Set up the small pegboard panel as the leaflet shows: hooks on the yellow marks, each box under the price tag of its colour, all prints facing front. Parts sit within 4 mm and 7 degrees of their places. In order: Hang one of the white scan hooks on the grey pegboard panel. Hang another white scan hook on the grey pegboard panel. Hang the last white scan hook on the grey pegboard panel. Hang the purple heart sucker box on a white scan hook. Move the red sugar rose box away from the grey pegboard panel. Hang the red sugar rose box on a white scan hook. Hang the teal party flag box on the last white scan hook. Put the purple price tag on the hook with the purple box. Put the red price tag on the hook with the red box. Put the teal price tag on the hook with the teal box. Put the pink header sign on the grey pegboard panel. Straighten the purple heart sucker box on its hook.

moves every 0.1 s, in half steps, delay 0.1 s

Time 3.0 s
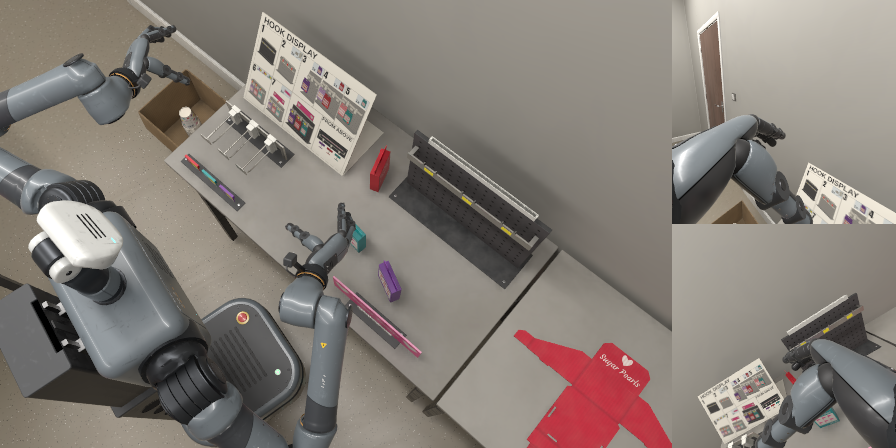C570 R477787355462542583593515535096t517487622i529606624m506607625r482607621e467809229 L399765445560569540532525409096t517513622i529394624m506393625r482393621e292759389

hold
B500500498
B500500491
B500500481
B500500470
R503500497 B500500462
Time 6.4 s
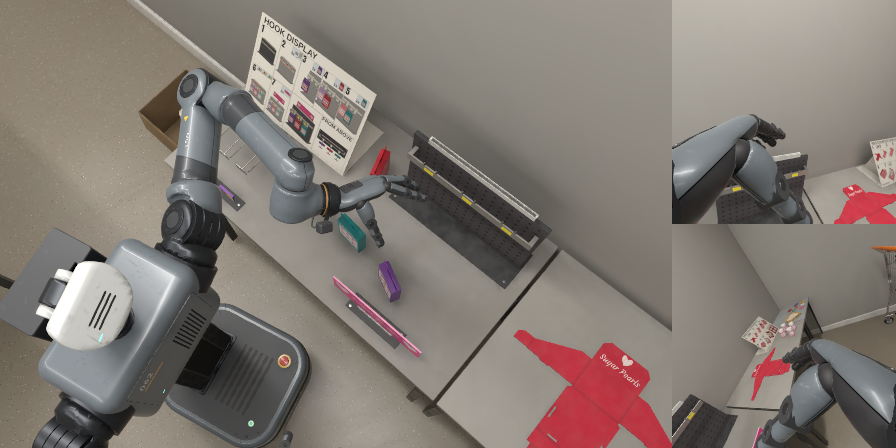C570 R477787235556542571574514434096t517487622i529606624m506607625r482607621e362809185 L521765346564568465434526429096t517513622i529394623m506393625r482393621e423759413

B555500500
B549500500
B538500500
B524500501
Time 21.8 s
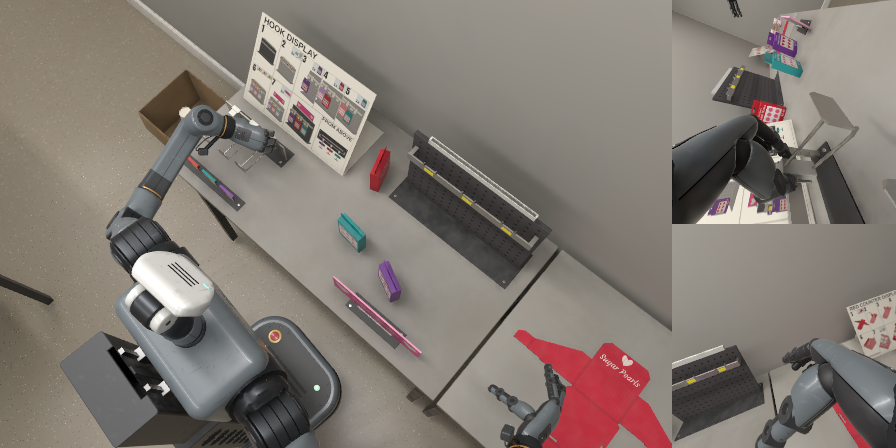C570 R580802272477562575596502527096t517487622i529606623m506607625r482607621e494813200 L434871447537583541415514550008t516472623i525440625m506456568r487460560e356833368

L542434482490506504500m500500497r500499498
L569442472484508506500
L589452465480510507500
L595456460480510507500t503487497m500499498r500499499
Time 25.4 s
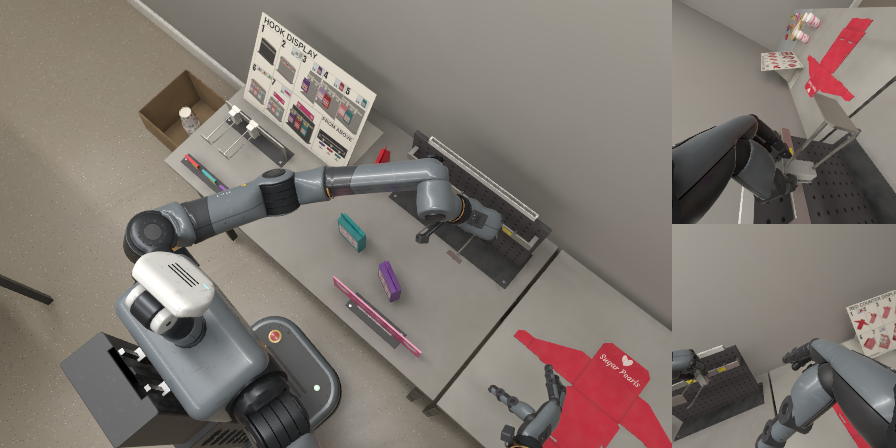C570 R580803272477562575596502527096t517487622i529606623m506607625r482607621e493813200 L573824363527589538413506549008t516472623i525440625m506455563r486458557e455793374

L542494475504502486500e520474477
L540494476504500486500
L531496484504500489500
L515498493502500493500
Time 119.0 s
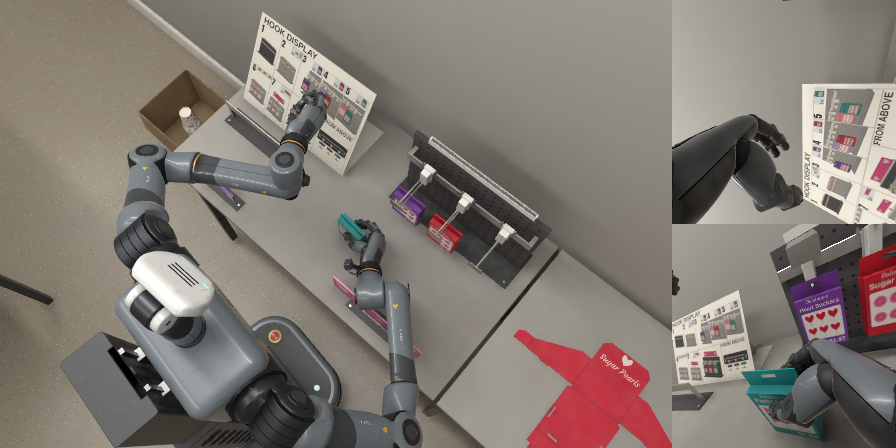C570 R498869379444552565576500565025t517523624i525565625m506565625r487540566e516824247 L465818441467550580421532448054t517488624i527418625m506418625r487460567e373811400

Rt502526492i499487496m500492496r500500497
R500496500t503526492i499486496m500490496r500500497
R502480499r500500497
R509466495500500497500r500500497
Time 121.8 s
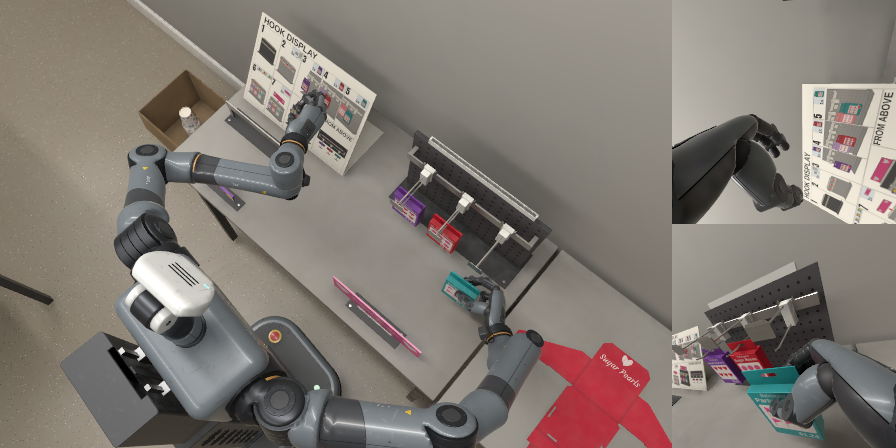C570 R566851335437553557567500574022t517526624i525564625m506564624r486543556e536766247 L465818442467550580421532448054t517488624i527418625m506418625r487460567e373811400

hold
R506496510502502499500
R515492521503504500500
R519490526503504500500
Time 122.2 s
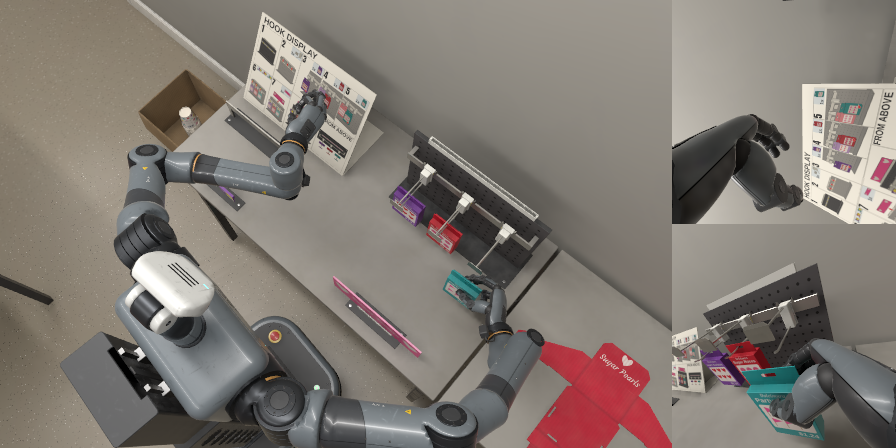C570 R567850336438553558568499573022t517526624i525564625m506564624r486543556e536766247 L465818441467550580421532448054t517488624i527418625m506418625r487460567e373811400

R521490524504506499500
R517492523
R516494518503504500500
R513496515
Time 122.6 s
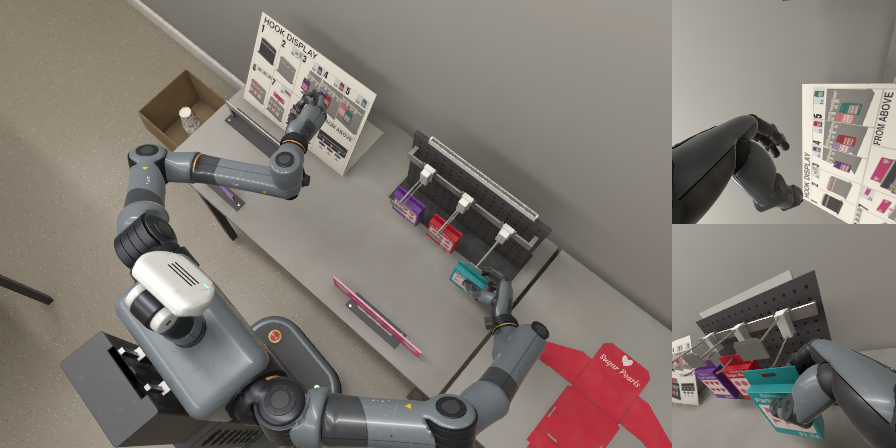C570 R571849342440551561570498571022t517526624i525564625m506564624r486543556e537768251 L465818442467550580421532448054t517488624i527418625m506418625r487460567e373811400

R512502514
R513504515
R519504518
R524502524e503512540
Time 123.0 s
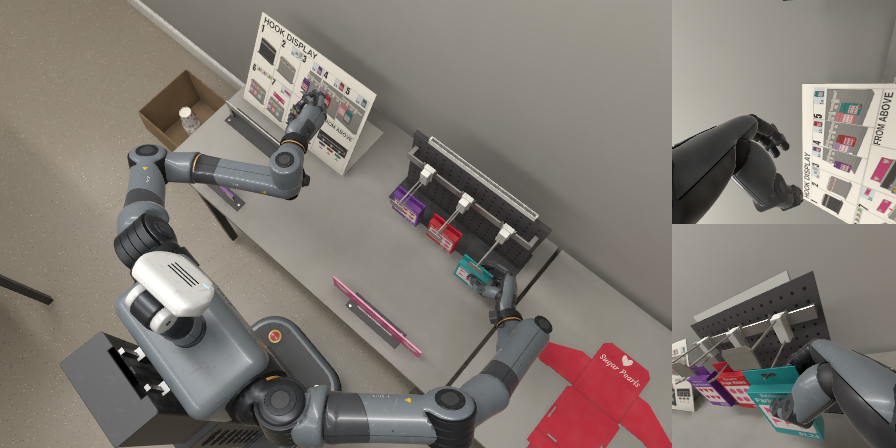C570 R574849345440551562571497571022t517526624i525564625m506564624r486543556e537770254 L465818442467550580421532448054t517488624i527418625m506418625r487460567e373811400

R526500527e501510547
R524498527
R518500521
R510500512
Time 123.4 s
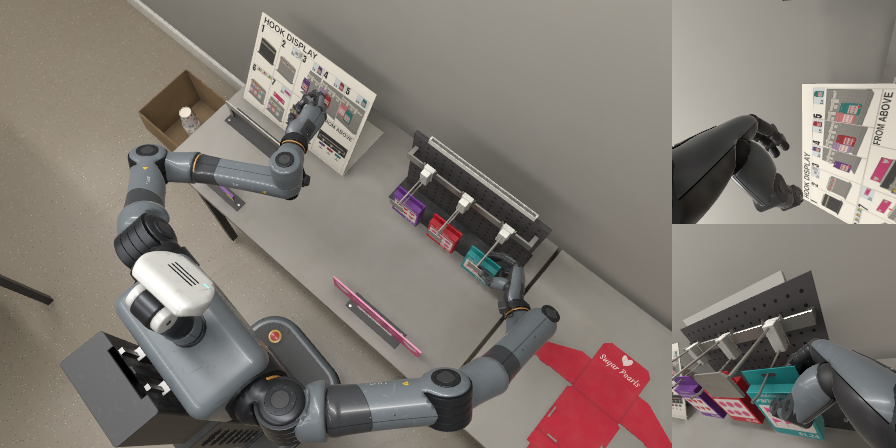C570 R579849351440550562570497571022t517526624i525564625m506564624r486543556e537773263 L465818442467550580421531448054t517488624i527418625m506418625r487460567e373811400

hold
R502500499
hold
hold
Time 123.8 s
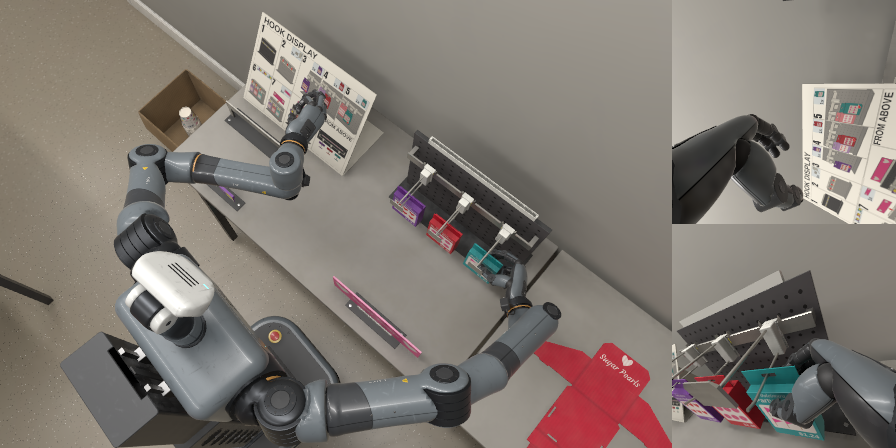C570 R580849351440550562571497571022t517526624i525564625m506564624r486543556e537775265 L465818441467550580421532448054t517488624i527418625m506418625r487460567e373811400

hold
R497500500
R496502498t503519495i499489497m500492497
Rt501506499i500496499m500497499
Rt500499500i500501500m500501500
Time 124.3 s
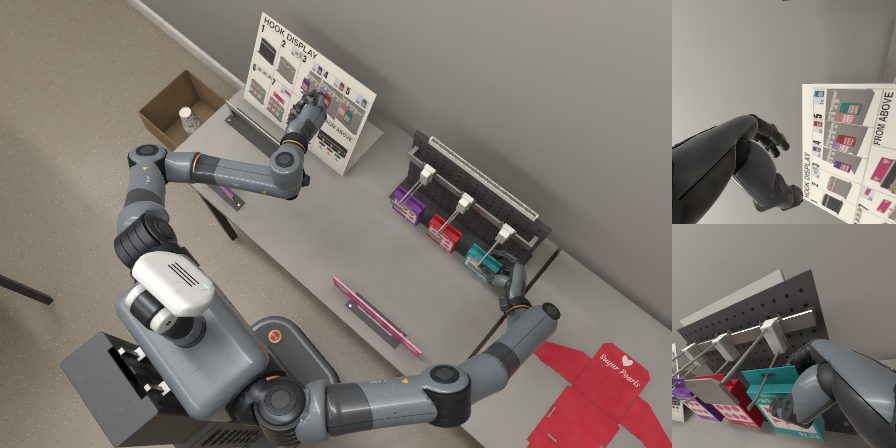C570 R580849351440550562571497571022t517526624i525564625m506564624r486543556e537775265 L465818442467550580421532448054t517488624i527418625m506418625r487460567e373811400

Rt500499500i500501500
Rt500499500i500502500m500502500
Rt500499500i500502500m500502500
Rt500496500i501507500m500506500r500499502
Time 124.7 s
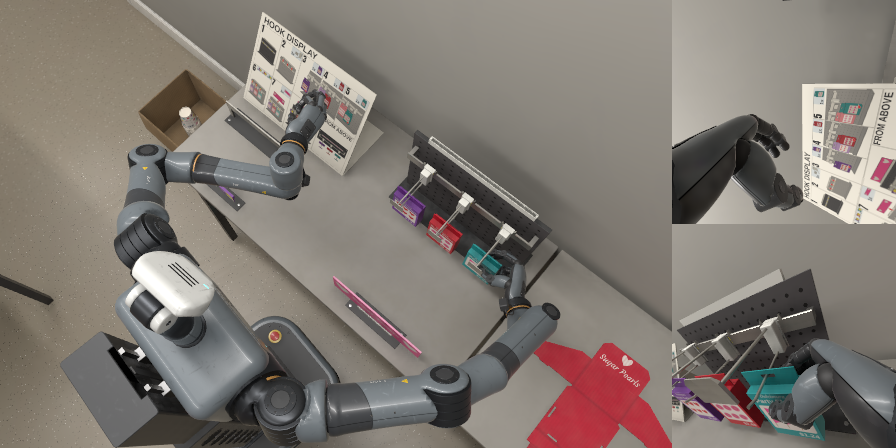C570 R580849351440550562571497571027t517523624i525566625m506567625r486543556e537775265 L465818442467550580421532448054t517488624i527418625m506418625r487460567e373811400

Rt500492499i501511499m500510500r500499505
Rt500494500i501508499m500508500r500499505
Rt500497500r500499505
Rr500499505
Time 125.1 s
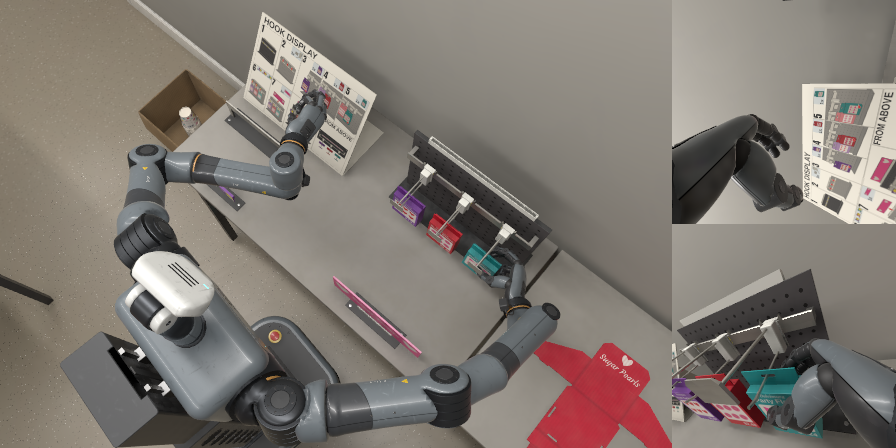C570 R580849351440550562571497571043t517516624i526576625m506576625r487542561e537775265 L465818442467550580421532448054t517488624i527418625m506418625r487460567e373811400

Rt500501500r500499504
R502498499t500499500i500502500m500502500r500499503 Lt500496500i500503500m500503500
R511490488t500498500 L494502502494498500500t500494500i500505500m500505500
R522482473i500502500m500502500 L489504502486496496500t500491500i499507500m500507500
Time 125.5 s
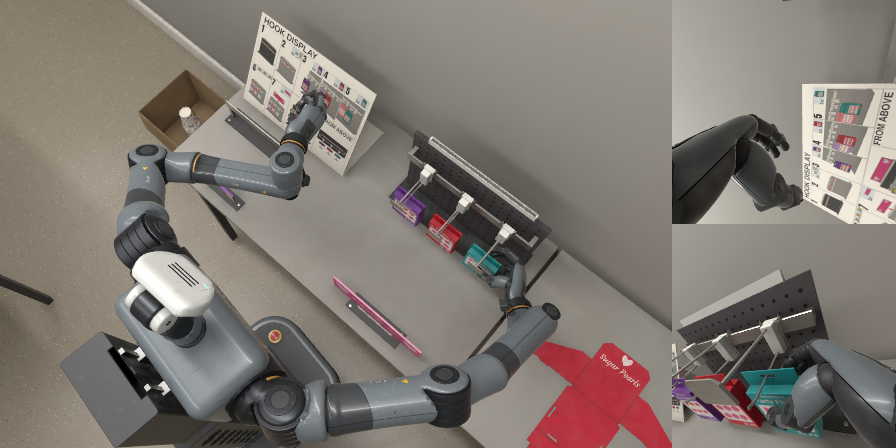C570 R580849351440550562571497571045t516516624i526577625m506578625r487540566e537775265 L465818442467551580421531447051t517487624i527420625m506420625r487460567e373811400

R529484454504504499500t500496500i500504500m500504500 L481506503479496494500t500489500i499510500m500511500e486494499
R527496437510508496500 L474508507472494492500t500498500i500502500m500502500
R510520423516516494500 L470512508467494492500t501490498i500506499m500505499r500500498
R492540417525522492500 L468516506464496492500t500498500m500504500r500500501
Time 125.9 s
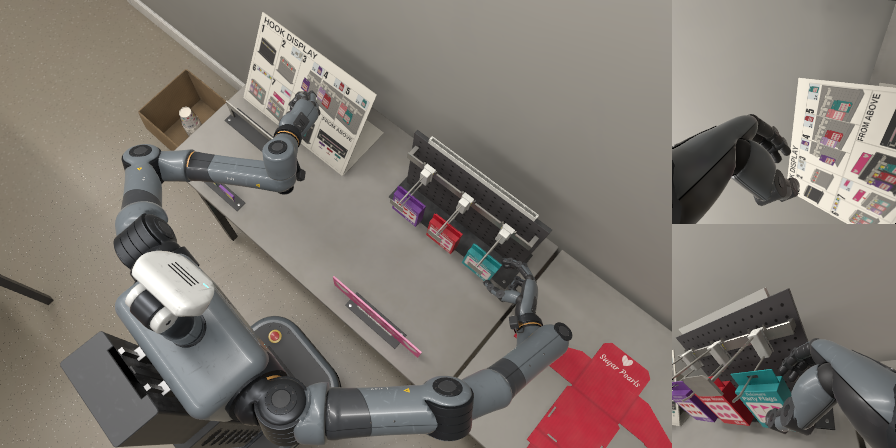C570 R586847340444548567574492567052t516512624i527581625m506581625r487540566e537774259 L460820443467565568425525439034t517478624i526427625m506427625r487460566e370810400

R478546410526526491500 L464518504465496490500t500499500i500502500m500502500r500500501
R470540407522528489500 L461522504465496490500t500494499i500504499m500503499r500500499
R464524415516526488500 L460524503467498492500t500499500i500501500m500501500r500499500
R463512426512522490500 L462526501469500492500t500495499i500502499m500503499r500500499
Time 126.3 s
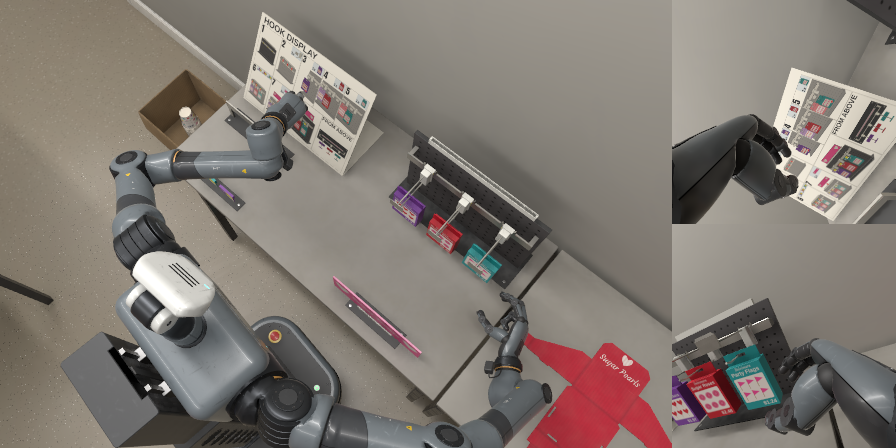C570 R582856321463540583584477549053t516512624i527582625m506582625r487540566e535780239 L453825443471583547427513432024t517472623i525432624m506432624r487460566e363811396

R471504448508516493500 L469522501477500491500t501488497i500506499m500507498r500500498
R479500470505510496500 L479516500483498493500t499500500i500499500m500500501r500500501
R483498478503506497500 L486512499489498496500t499506501i500498501
R483496475502506499500 L489510499490500498500t499509502
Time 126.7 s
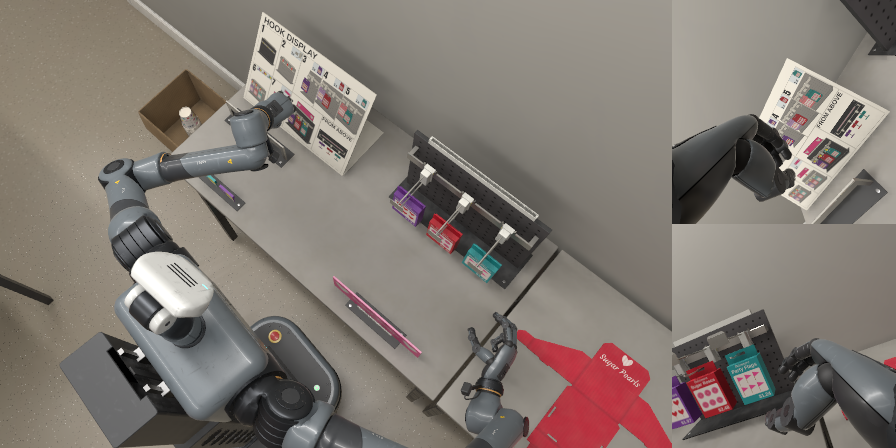C570 R577857311475538589588470538053t516512624i527582625m506582625r487540566e530780227 L447830442475591533428505430016t517467622i525434624m506435624r487460566e357813392

R470488460499510496500 L484512500489500496500
R456478446496516493500 L477516498485500495500
R444462432492518491500 L464526494478500490500
R437448427488516492500 L451536492473500487500e458512457
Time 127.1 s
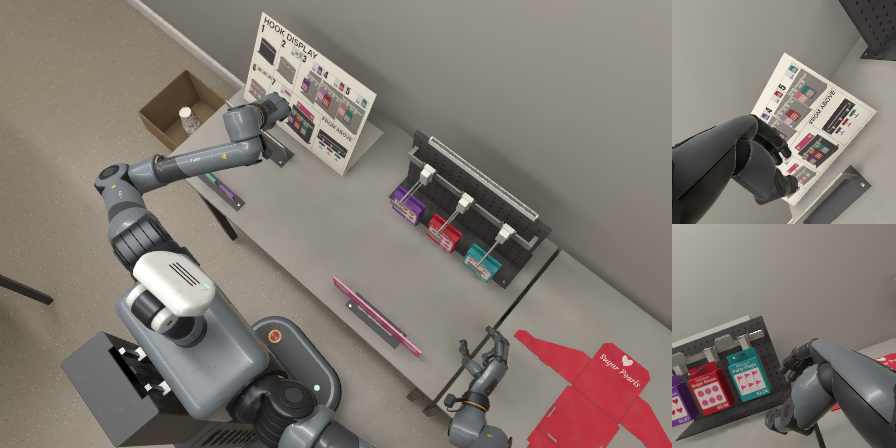C570 R570854301485541590590468530053t516512624i527582625m506582625r487540566e526775218 L443833442479595523428501430025t516474623i525432624m506433625r487459567e354814389

R437436430482514494500 L443546489470498484500
R442430436478510496500 L437550485469498482500
R456426443477504498500 L433554481470498481500
R468426448477500501500 L428558475470498478500
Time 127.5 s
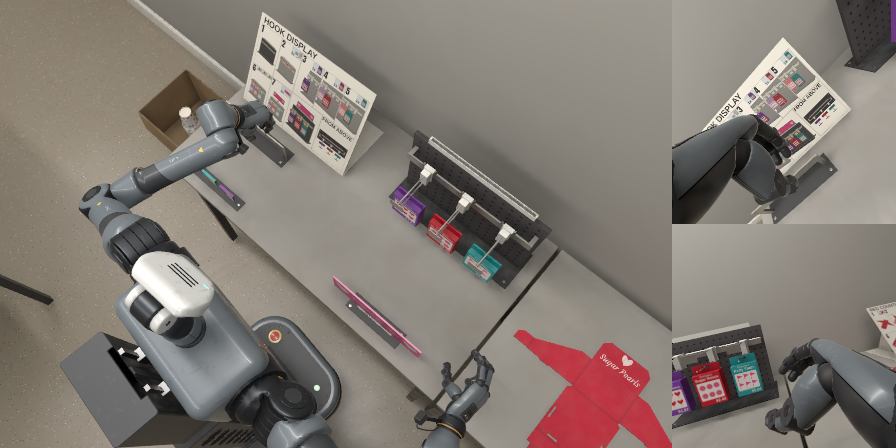C570 R558841286495555583591468526053t516512624i527582625m506582625r487540566e511756204 L431843438491600501428494430025t516474623i525432624m506433625r487459567e345818377

R483442459480496504500 L424560470473498475500
R496458471485494505500 L422560465476496476500
R504474480490494504500 L422562459479494476500
R508480485494494505500 L424560455483494475500
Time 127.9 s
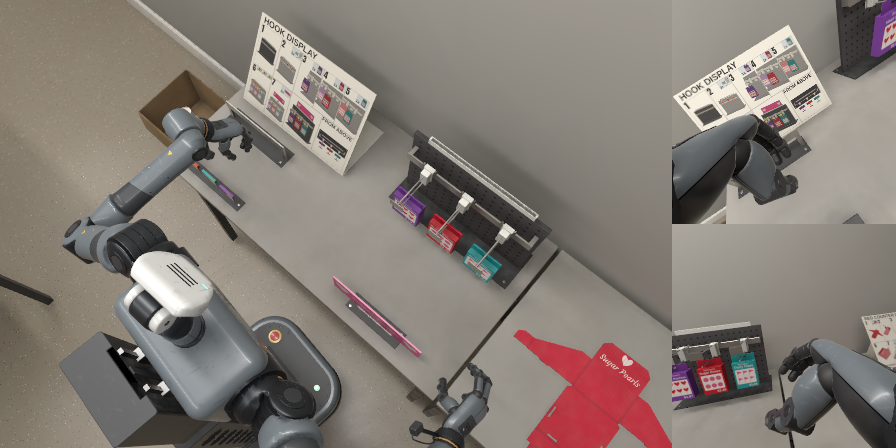C570 R554829278493565575591473532053t516512624i527582625m506582625r487540566e494741199 L415856430510598482429494430025t516474623i525432624m506433625r487459567e336822358

R516474481494492508500 L428554454488494476500
R526462472491488511500 L435544456490494479500
R541460468492482515500 L452534465494494484500
R555464469494480518500 L470522478496496490500
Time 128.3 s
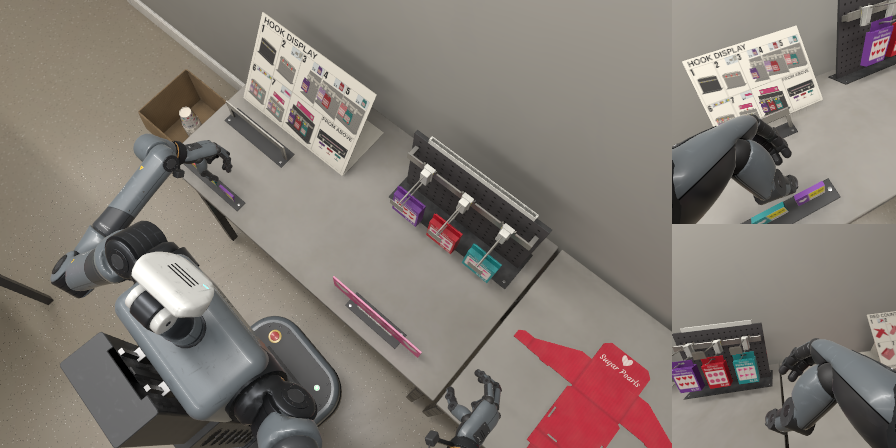C570 R558823273483569571590481540053t516512624i527582625m506582625r487540566e491735201 L400867420528593475432500427025t516474623i525432624m506433625r487459567e332822337

R551476477497484518500 L487512488
R538486483500488513500e529506512 L496504495
R519494491500494506500
hold
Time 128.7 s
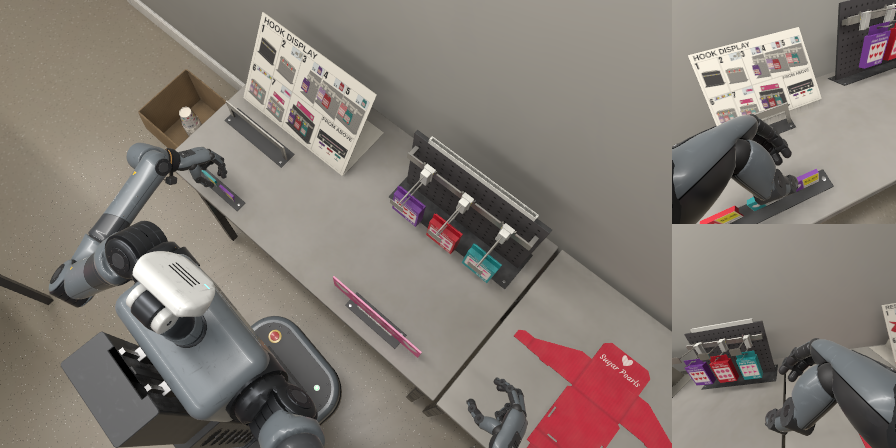C570 R567818268468566567586490550053t516512624i527582625m506582625r487540566e497735205 L398869418531592474433501426025t516474623i525432624m506433625r487459567e332822331

hold
hold
L506512498500498500500
L510526494499498498500
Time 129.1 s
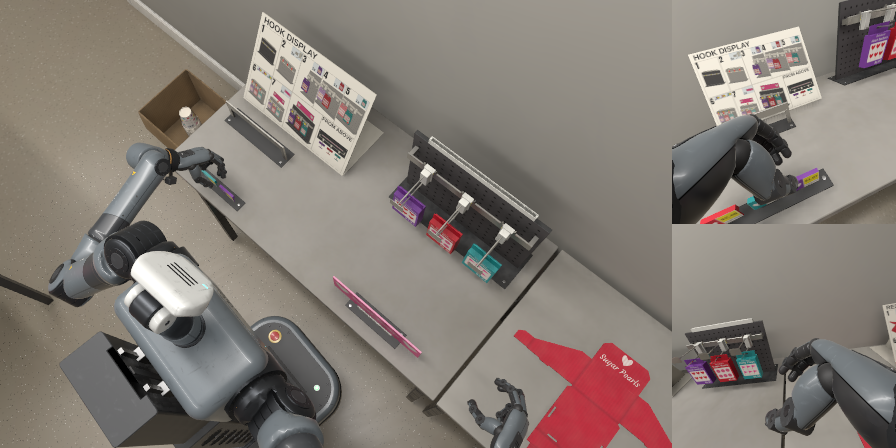C570 R567817268468567567586491550053t516512624i527582625m506582625r487540566e498735205 L398869418531592474433501426025t516474623i525432624m506433625r487459567e332822331

L512536490
L512542490
L513540491
L512532492t500497500i500502500m500503500
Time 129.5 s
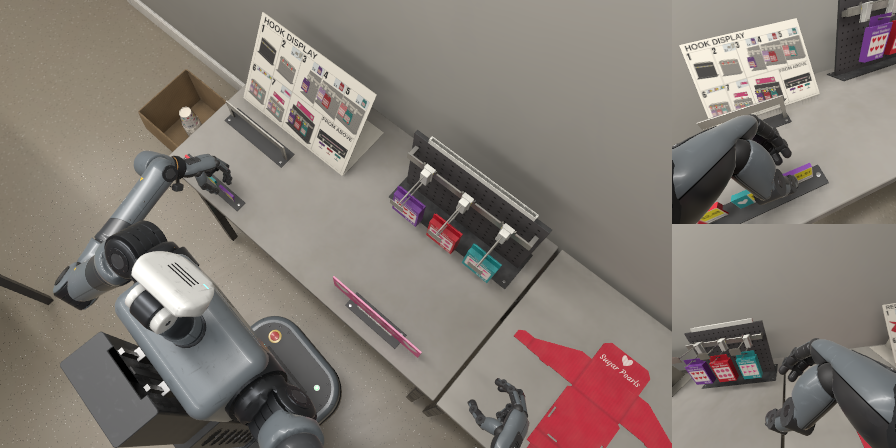C570 R567818268468567567586491550053t516512624i527582625m506582625r487540566e498735205 L400877416532591474434501425025t516474623i525432624m506433625r487459567e334824330

L509526492t500495500i500504500m500506500
L506522492t500495500i500504500
L505512496t500496500i500505500m500506500
L502504499t500496500i500505500m500506500
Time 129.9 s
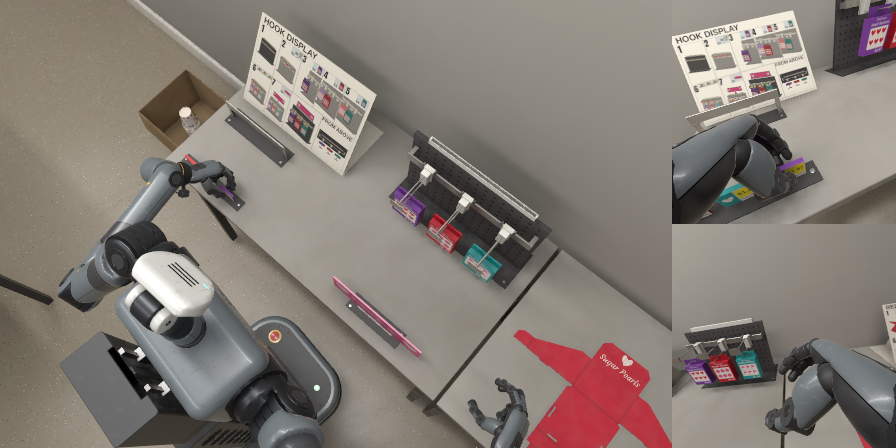C570 R567818268468567567586491550053t516512624i527582625m506582625r487540566e498735205 L402883414531591474433501425016t517469623i525436625m506438625r487459567e336825329

Lt500496500i500505500m500506500
Lt500496500i500505500m500506499
Lt500496500i500505500m500501499
Lt500496500i500505500
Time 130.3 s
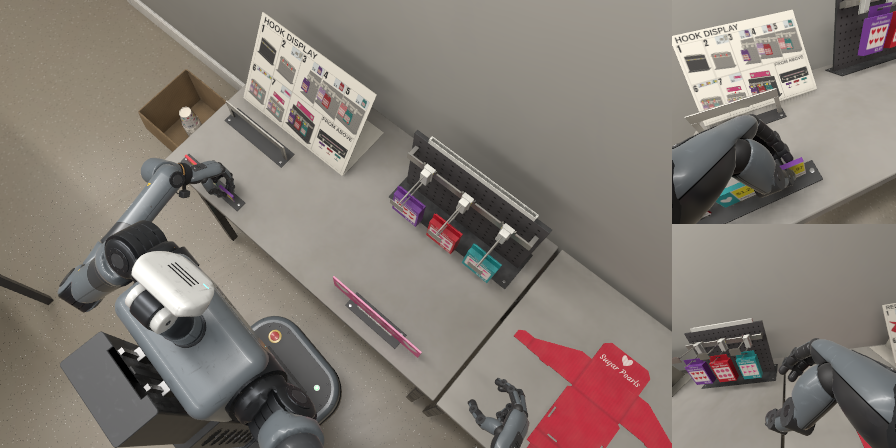C570 R567818268468567567586491550053t516512624i527582625m506582625r487540566e498735205 L402883414531591474434501425006t517465624i524442625m506444625r487459567e336826329

Lt500501500
Lt501495499i500502499m500505499r500500499
Lt501490497i500504498m500507498r500500497
Lt502486495i500506497m500508497
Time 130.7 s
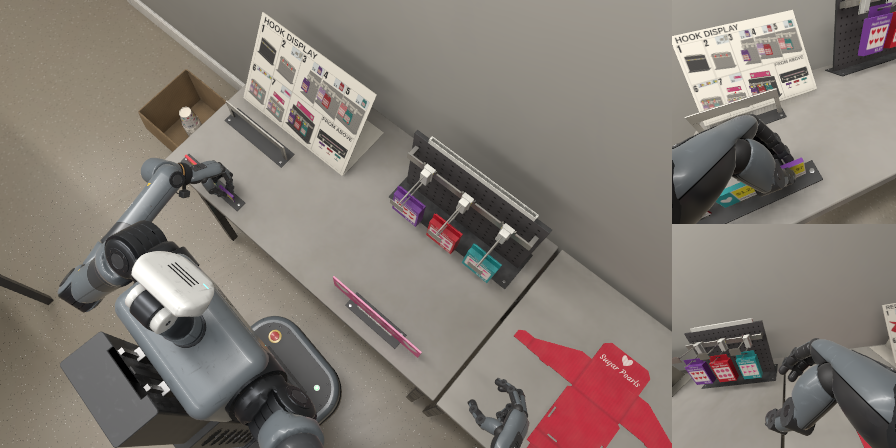C570 R567818268468567567586491550053t516512624i527582625m506582625r487540566e498735205 L402883414532591474434501425004t517464624i524444625m506444625r487459566e336826329

L500498500r500500497
L500482500i499507498m500508497r500500497
L503462500r500500497
L523450499499502498500m500508496r500500497
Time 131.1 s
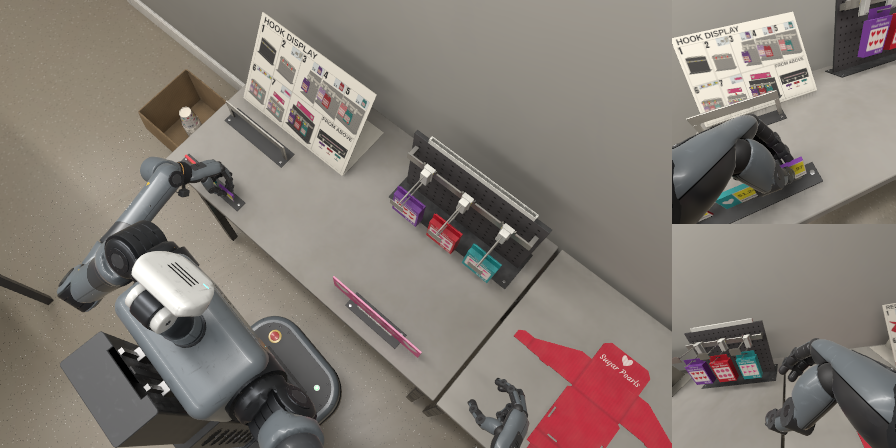C570 R567818268468567567586491550053t516512624i527582625m506582625r487540566e498735205 L403880414532591474434501425003t517463623i524444625m506445625r487459562e336825329

L548450498494504500500
L578462496492506499500t501487496r500499497
L598472494490506498500
L605476494490508498500
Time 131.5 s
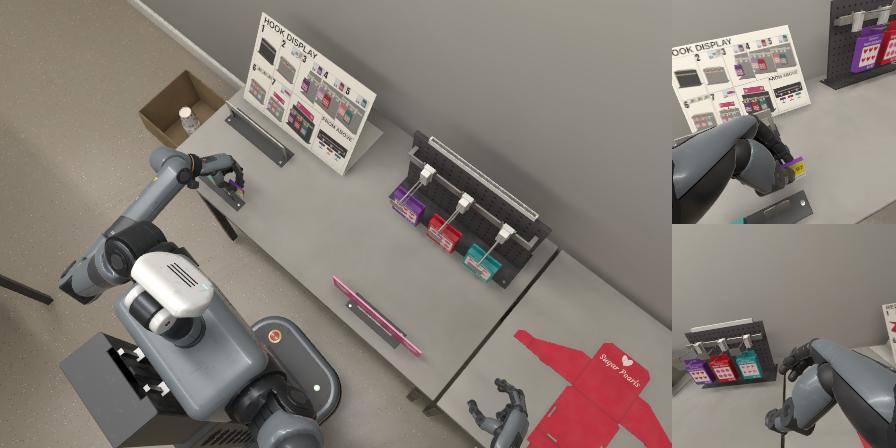C570 R567817268468567567586491550053t516512624i527582625m506582625r487540566e498735205 L415871413531590469431499428002t517464623i524444625m506446625r487459559e336826334

L604474492492508499500i499508497m500506497r500499498e540532555
L603470488493506498500
L603466485493506498500
L600464485494506500500
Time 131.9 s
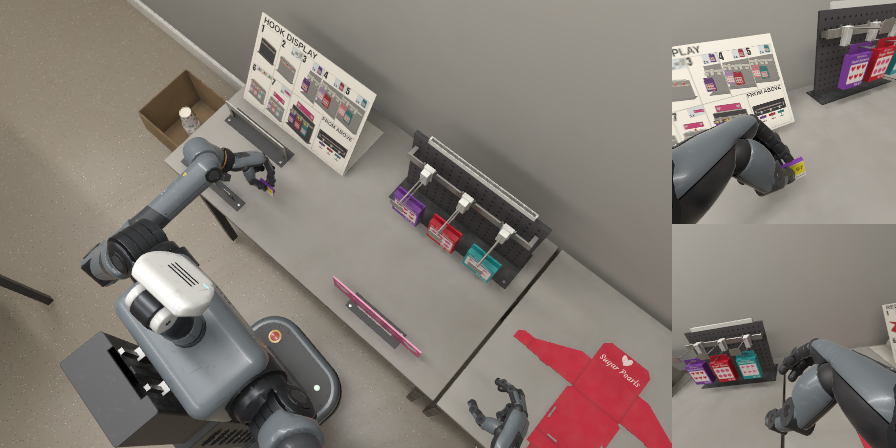C570 R567818268468567567586491550053t516512624i527582625m506582625r487540566e498735205 L438865411530587461427495431002t517464623i524444625m506445625r486458557e344832346

L599460483497506500500
L596456480497504500500
L594454477499504498500
L591452474
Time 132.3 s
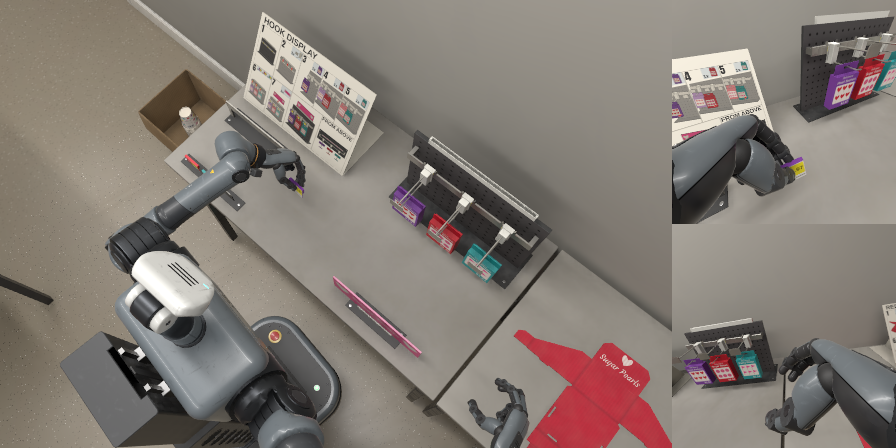C570 R567818268468567567586491550053t516512624i527582625m506582625r487540566e498735205 L459856407528586457425492435002t517464623i524444625m506445625r486458556e356837358

L590446473
L586442468503500500500
L583442465506498500500
L581440462506496500500
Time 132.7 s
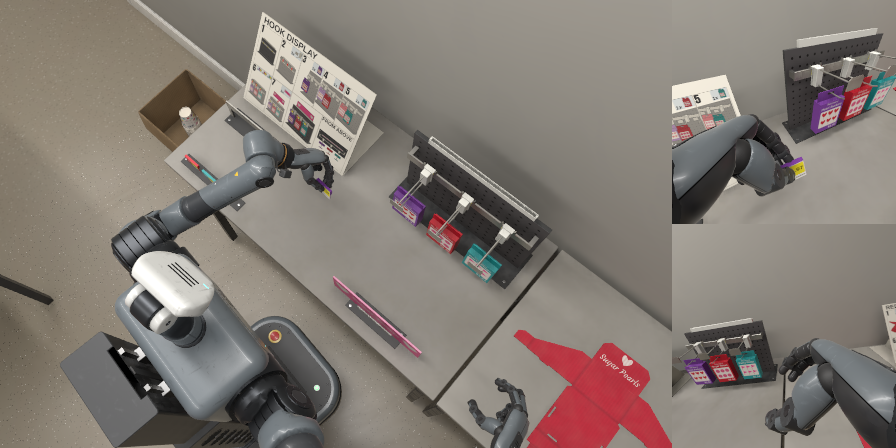C570 R567818268468567567586491550053t516512624i527582625m506582625r487540566e498735205 L479845400528587459424493435002t517464623i524444625m506445625r486458556e370839368

L578438459507496499500
L576438456509494498500
L573440453510492499500
L564448458508492501500
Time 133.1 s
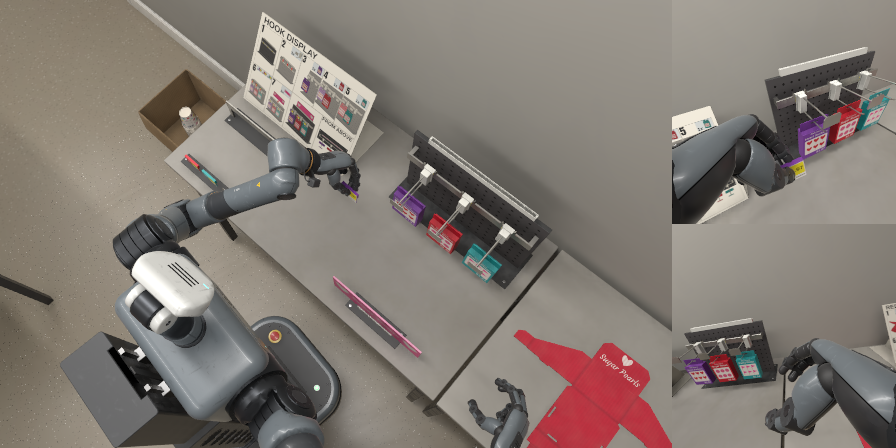C570 R567818268468567567586491550053t516512624i527582625m506582625r487540566e498735205 L496831391530589465427497432002t517464623i524444625m506445625r486458556e386838375

L551460467507494499500
L536474477504496499500
L522484486502496499500
L519488489502498499500
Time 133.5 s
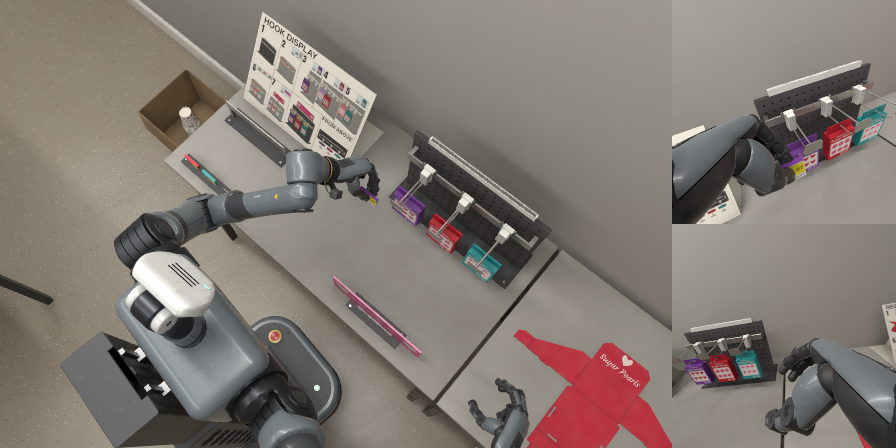C570 R567818268468567567586491550053t516512624i527582625m506582625r487540566e498735205 L506824385531590470430500429002t517464623i524444625m506445625r486458556e400836379

L525488486504498499500
L540482479504496499500
L552478474504494499500
L547482478
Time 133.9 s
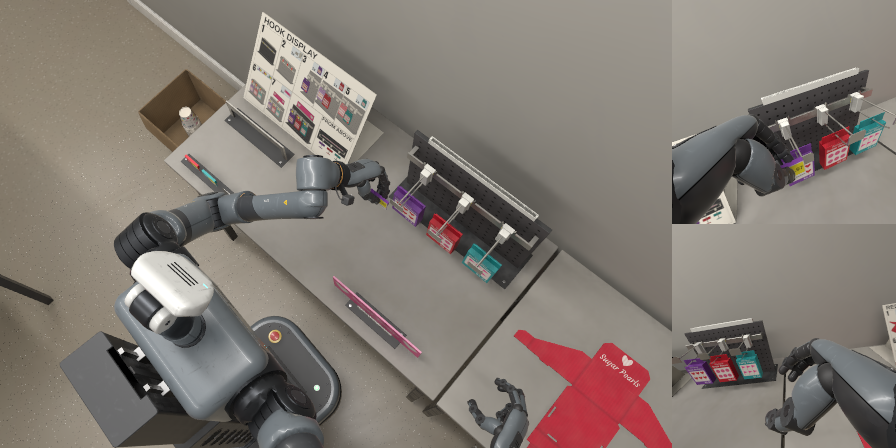C570 R567817268468567567586491550053t516512624i527582625m506582625r487540566e498735205 L513820381532591473432503427002t517464623i524444625m506445625r486458556e407834379

L535490483502498499500
L519494491
L506498498
hold
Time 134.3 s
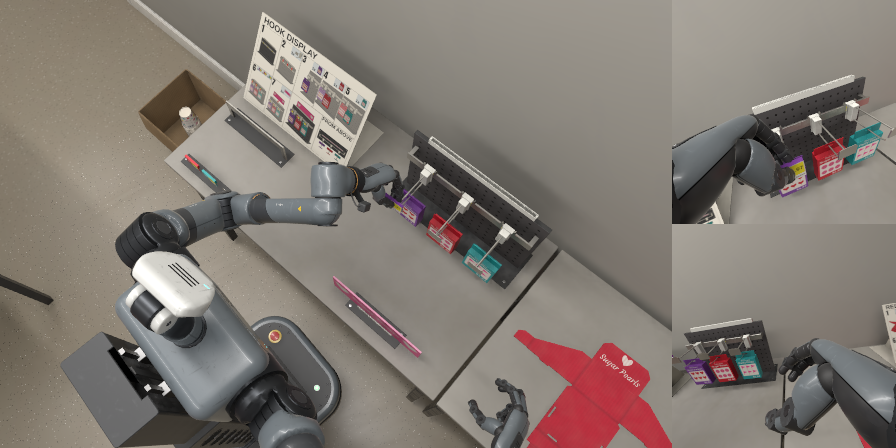C570 R567818268468567567586491550053t516512624i527582625m506582625r487540566e498735205 L520818378533591475433504426002t517464623i524444625m506445625r486458556e415831379

L500500500
hold
Lt500487496
hold
hold
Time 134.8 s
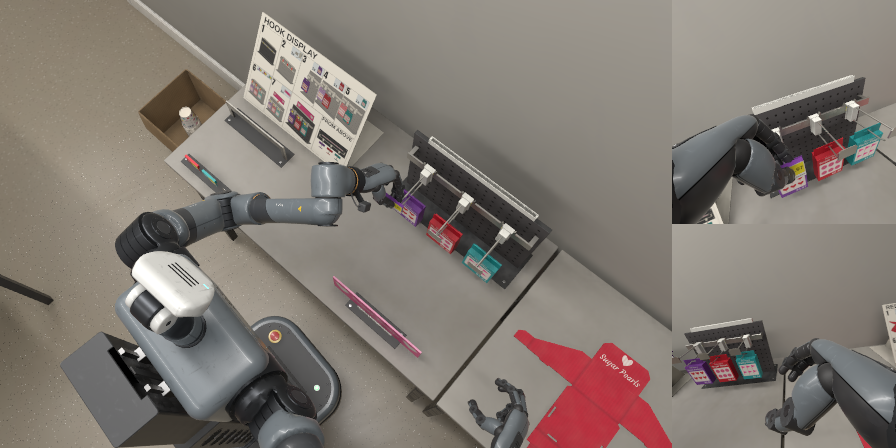C570 R567818268468567567586491550053t516512624i527582625m506582625r487540566e498735205 L520818378533591475433504426002t517464623i524444625m506445625r486458556e415831379

hold
L504510505500502497500
L509518508502504496500
L509518508
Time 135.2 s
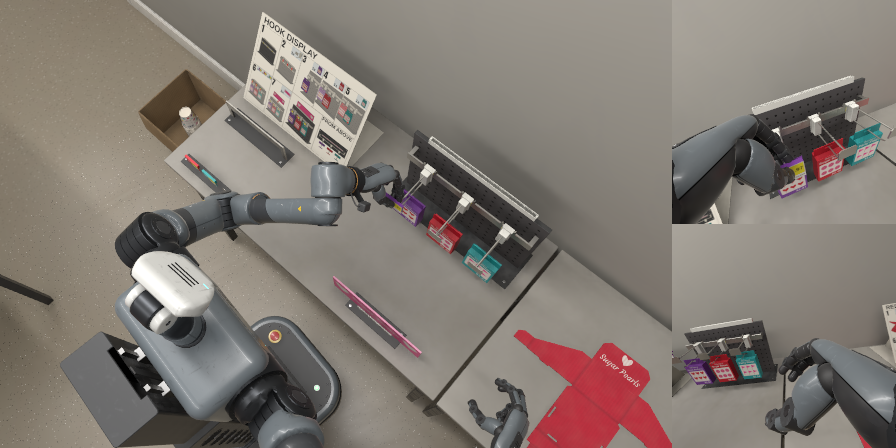C570 R567818268468567567586491550053t516512624i527582625m506582625r487540566e498735205 L520819379533591475433504426002t516464623i524444625m506445625r486458556e415832378

L507514508499502498500
L504514505
L503516503
L501518502
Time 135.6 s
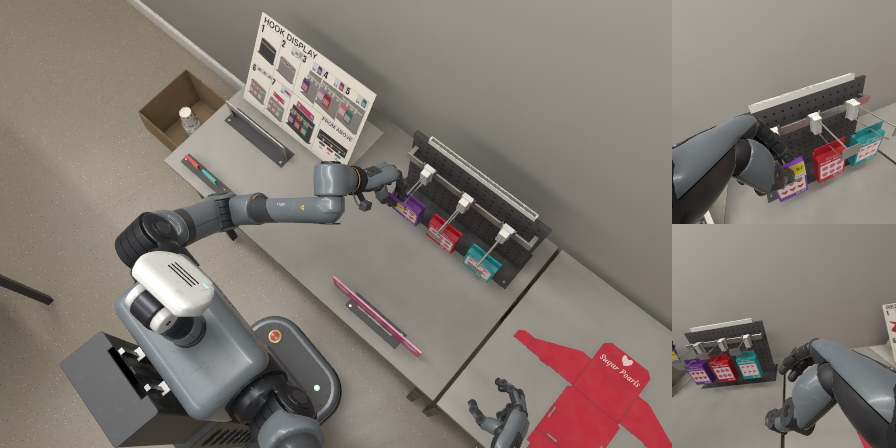C570 R567818268468567567586491550053t516512624i527582625m506582625r487540566e498735205 L522823380534590474431505427002t516464623i524444625m506445625r486458556e413832378

L501520502
L500520500
L499518498
L500512500
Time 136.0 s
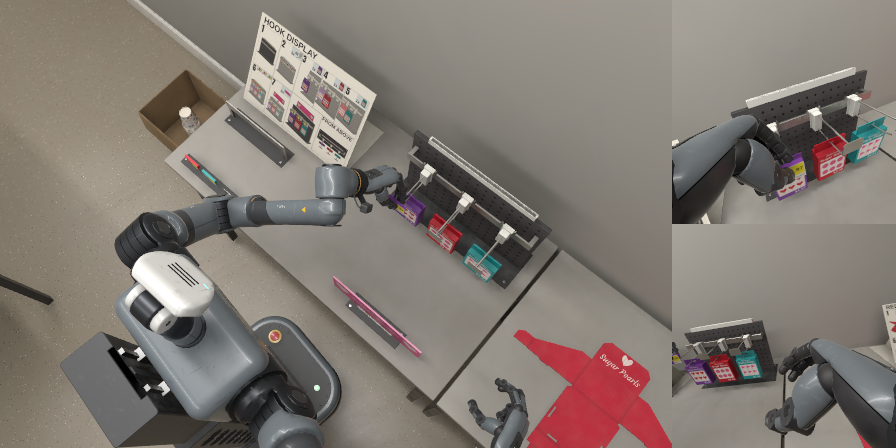C570 R567818268468567567586491550053t516512624i527582625m506582625r487540566e498735205 L522827380534590474431505427002t516464623i524444625m506445625r486458556e412834377

L500506500
hold
R500500500
hold
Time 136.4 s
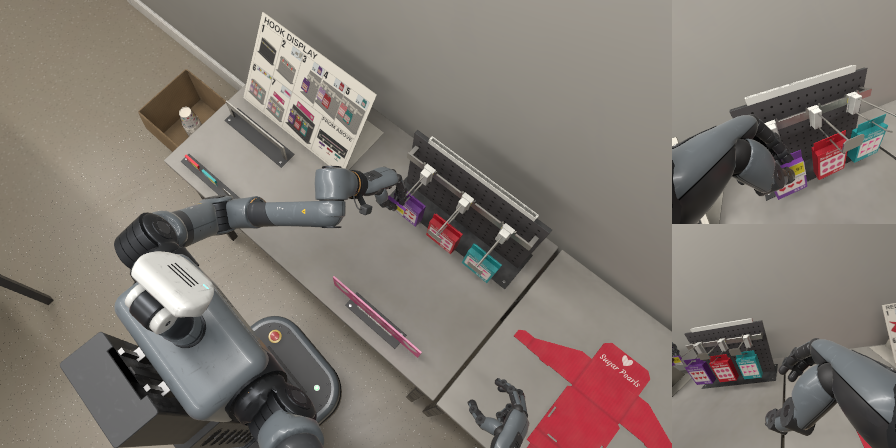C570 R567818268468567567586491550053t516512624i527582625m506582625r487540566e498735205 L522828380534590474431506427002t516464623i524444625m506445625r486458556e411834377

hold
L500502500503500497500
L499502498506500495500
L499502498508500493500
L499502498506500495500t501490497i500506498m500504498
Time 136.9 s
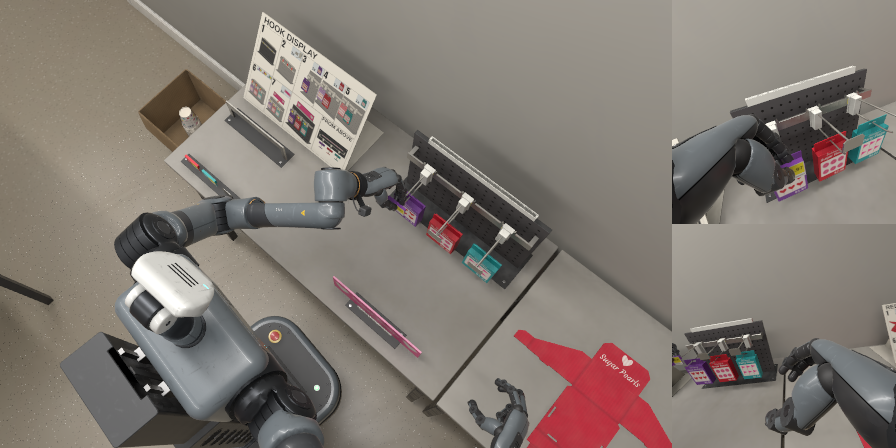C570 R567818268468567567586491550053t516512624i527582625m506582625r487540566e498735205 L522828380536590476432508428002t516464623i524444625m506445625r486458556e410834377

Lt500497499i500502499m500502499
L500502500502500499500t500501500i500499500m500499500
Lt500501500i500499500
Lt500502500i500498500m500498500
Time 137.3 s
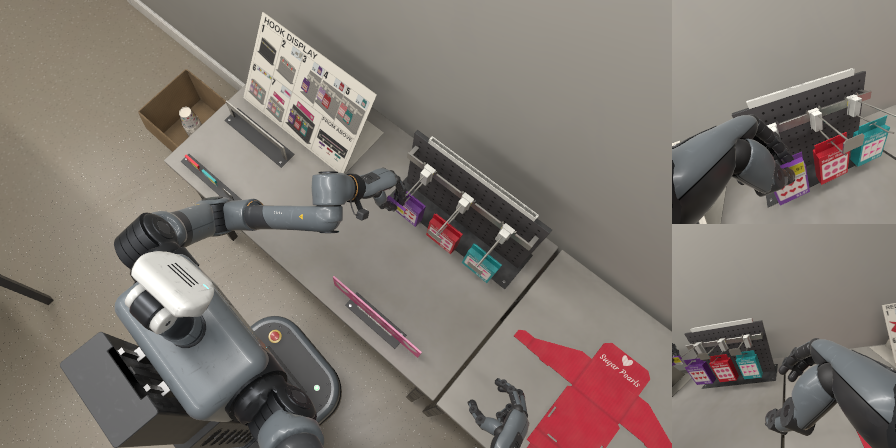C570 R567818268468567567586491550053t516512624i527582625m506582625r487540566e498735205 L522828380538590479432512428004t516465624i524443625m506444625r486458556e409835376

L500502500t500502500i500498500m500498500
Lt500506500i501494500m500493500r500501502
Lt500507500i501492500m500488500r500501505
Lt500505500m500488500r500501505
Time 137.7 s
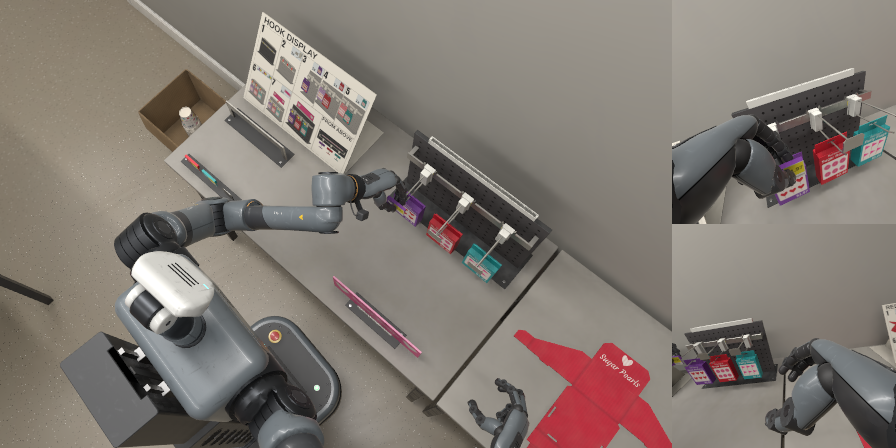C570 R567818268468567567586491550053t516512624i527582625m506582625r487540566e498735205 L522829380539590479432513428010t516468624i525440625m506442624r487458557e408835376

Lm500492500r500501506
Lm500499500r500501505
Lm500503500r500501504
L498496501t501501500m500503500
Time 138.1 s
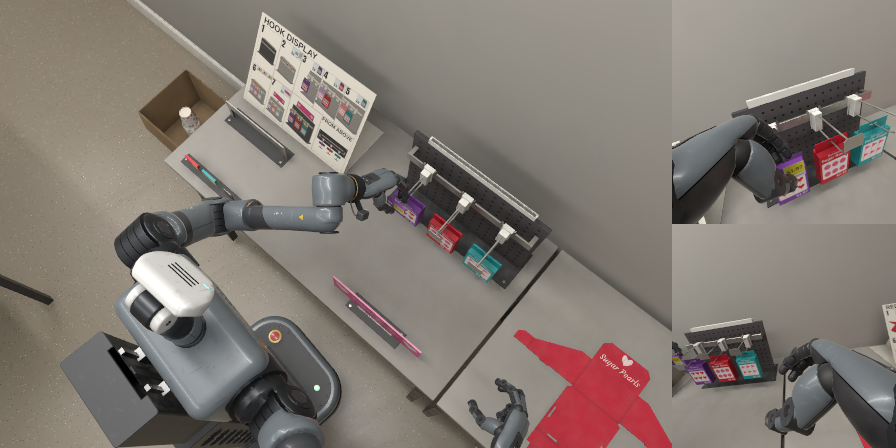C570 R567818268468567567586491550053t516512624i527582625m506582625r487540566e498735205 L522829380539590479432512428024t516473624i525434625m506430624r487460564e408835376

L493482504r500500501
L484468509i500499500m500499500
L469458519500500503500t500501500m500499500
L455460531498498504500
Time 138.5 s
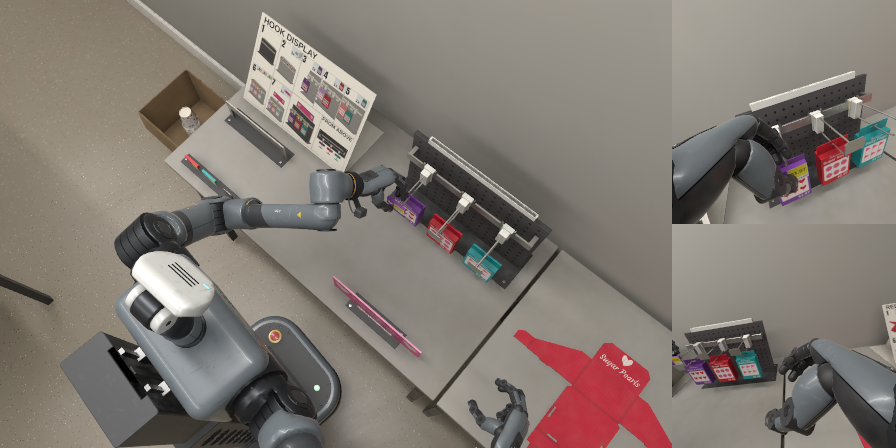C570 R567818268468567567586491550053t516512624i527582625m506582625r487540566e498735205 L520825381539590479432513428024t517473624i525434625m506433624r487460566e408835377

L439484545495498510500
L425512557493498514500
L419526562492498512500
L416530562492498512500
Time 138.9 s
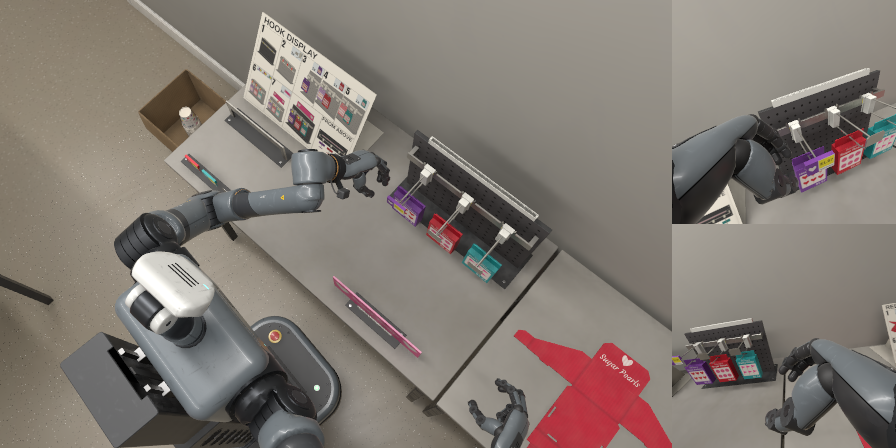C570 R567818268468567567586491550053t516512624i527582625m506582625r487540566e498735205 L508822390533591477432506427025t517474624i525433625m506432624r487460566e402834380

L415530560494498511500
L415530558494498511500
L415532555492500509500
L414534553494500508500
